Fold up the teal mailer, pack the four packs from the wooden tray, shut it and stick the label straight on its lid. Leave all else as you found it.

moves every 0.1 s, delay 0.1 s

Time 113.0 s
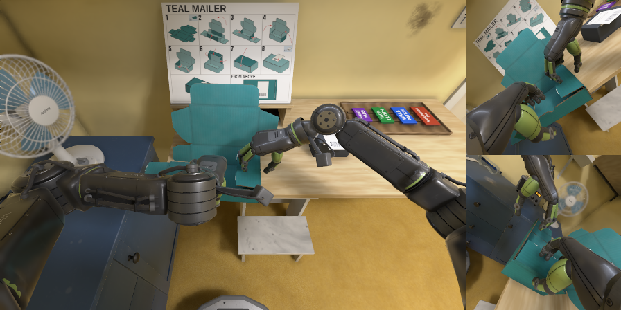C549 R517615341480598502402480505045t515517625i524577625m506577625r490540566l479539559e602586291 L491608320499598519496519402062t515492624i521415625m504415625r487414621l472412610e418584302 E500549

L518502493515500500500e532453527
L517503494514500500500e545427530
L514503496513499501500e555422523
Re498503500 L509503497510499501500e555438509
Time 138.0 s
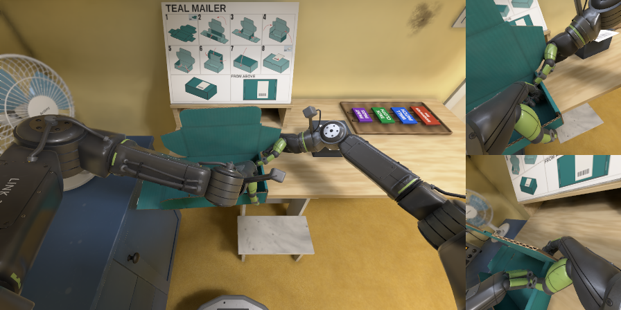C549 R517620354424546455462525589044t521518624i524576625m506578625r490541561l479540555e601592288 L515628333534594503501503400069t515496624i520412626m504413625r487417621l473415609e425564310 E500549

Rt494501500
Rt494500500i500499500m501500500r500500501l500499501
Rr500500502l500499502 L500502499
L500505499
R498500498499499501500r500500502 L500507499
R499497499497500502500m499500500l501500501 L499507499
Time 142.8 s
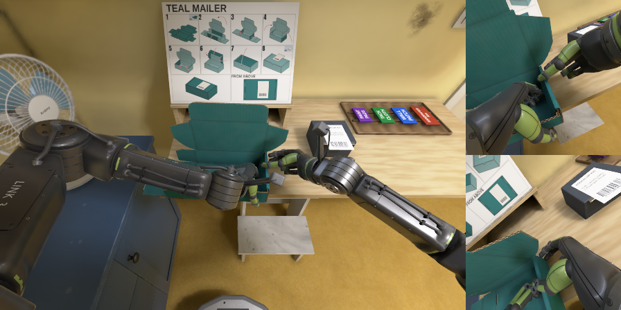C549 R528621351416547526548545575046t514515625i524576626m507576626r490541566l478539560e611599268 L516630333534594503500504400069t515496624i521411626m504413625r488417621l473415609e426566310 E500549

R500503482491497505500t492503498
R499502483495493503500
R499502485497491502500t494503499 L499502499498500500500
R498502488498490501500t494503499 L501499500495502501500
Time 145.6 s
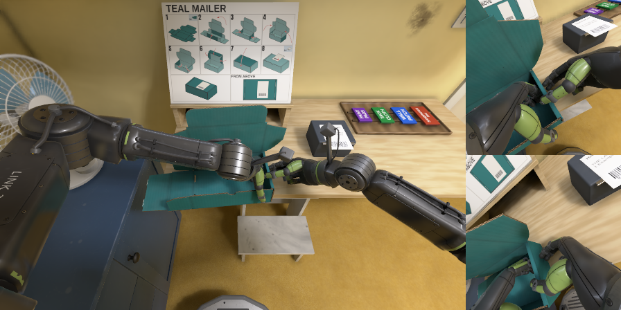C549 R528623343410543502529557577047t518513625i523574625m507576626r490541566l478539560e617593267 L520627334531594484498484401070t516497624i519411625m504413625r487417621l473415609e429560312 E500549

R499507497t489513498 L497500497
R500508497i500501501 L496500497
R501508497t488514498i500501500 L494499497
R502508497t488515497i500502500 L494498497
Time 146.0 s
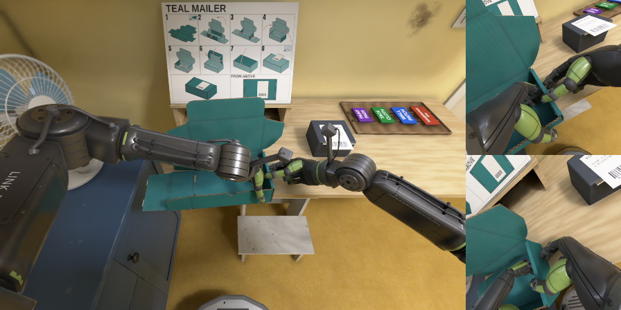C549 R528623342410543502529557577047t518513625i523574626m507576626r490541566l478539560e617592267 L519627333531593483497483401070t516496624i521410626m504413625r487417621l473415609e428560312 E500549

R503508498t487516497i500502500 L495498498t499501500i500499500m500496500r500491500l500494499
R503508498500499499500i500502500 L497499499l500492499
Rt486516497 L498499499t499502501
Li500499500
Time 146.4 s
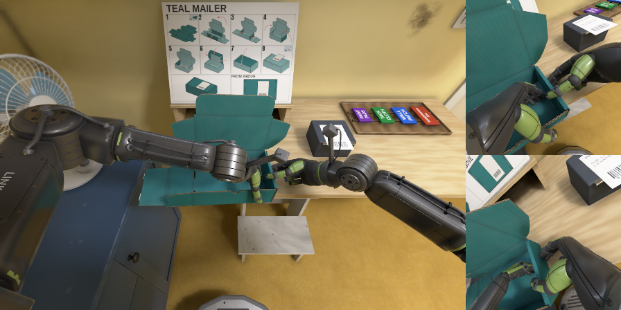C549 R529624342410543501528557577047t517515624i523576626m507576626r490541566l478539560e617592266 L517627333532593483497483401072t516497624i521410626m504410625r487411621l472410608e427560311 E500549

Rt486516497i500501500 Lt499500500
Lr500498500
R498506497t486516496i501500500
R497506497 Lt499499500r499498501
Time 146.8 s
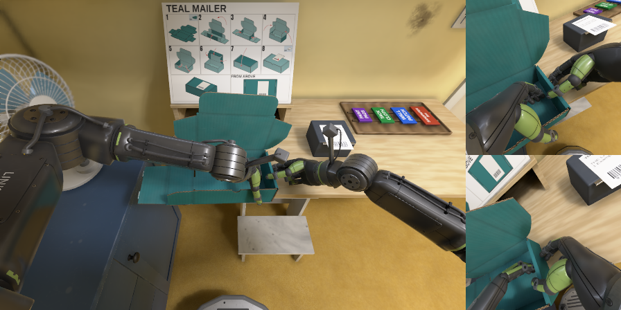C549 R529624343410543501528558577046t516516625i523578625m507576626r490541566l478539560e617592267 L517627333532593483497483401074t515498624i521409626m504409625r488410621l472407608e427559311 E500549

R495506498 Lt499498500r499497501
R495504498
R497500497i501497500 Lt499498500
R499495497
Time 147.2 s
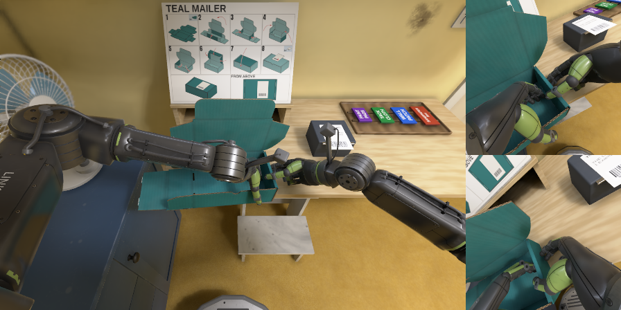C549 R528623342410543501529558577045t514518624i524580626m507576626r490541566l478539560e616593267 L517627333531593483497483401074t515498624i521409626m504409625r487408622l472407608e426559311 E500549

R502491498t489511497i501494499 Lr500499499
R504489499t491509497i500492499 Lt499497501
R506487499t493506498i500491499
R506487499t496504499
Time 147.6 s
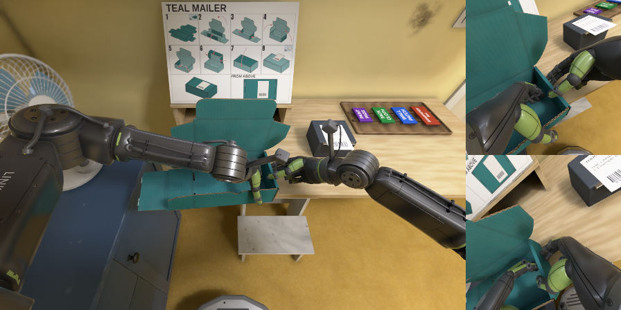C549 R528620342410544501529558576040t508524623i524581625m507576626r490541566l478539560e617591267 L517627332531593483497484401074t515498624i521409626m504409625r488408621l472407608e427559311 E500549

R503491498t498501500i500492500 Lr500501500
Rt503496501i500499500
Rt509491502i500503501
R499499499500500500500t509491502 Lt500501500
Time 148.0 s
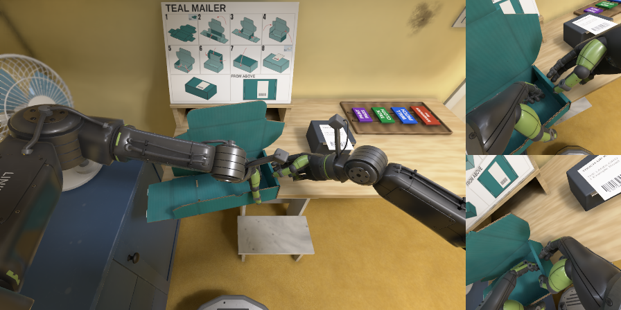C549 R530617341410544501528557577033t505526623i524572625m507576626r490541566l478539560e619589266 L517627332531593483497483401072t514496625i521409626m504409625r488408621l472407608e426559311 E500549

Rt507494501i500503500
Lt501501499
R498499500
R497499502 L499499500
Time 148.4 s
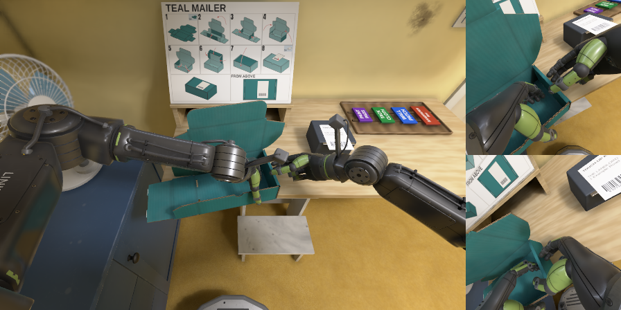C549 R530617341410543501528557577044t514518624i524576625m507576626r490541566l478539560e619589266 L517627332532593483497483402072t514497625i521409626m504409625r488408621l472407608e426559311 E500549

R497500502500499500500t500499500
hold
hold
hold
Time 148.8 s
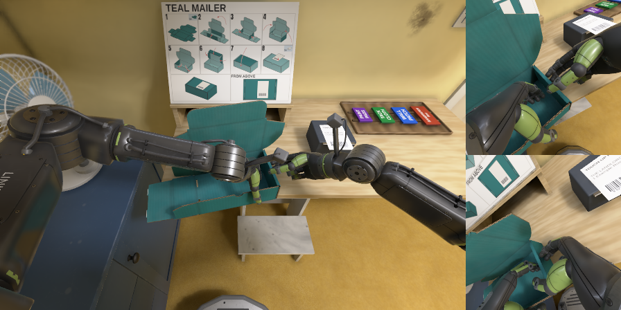C549 R530618342410543500527558577045t515517624i524577625m507576626r490541566l478539560e618589267 L517627332532593483497483402073t515497624i521409626m504409625r488408621l472407608e426559311 E500549

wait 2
R499499498 L498498498
hold
L499498499500500499500
L499499499
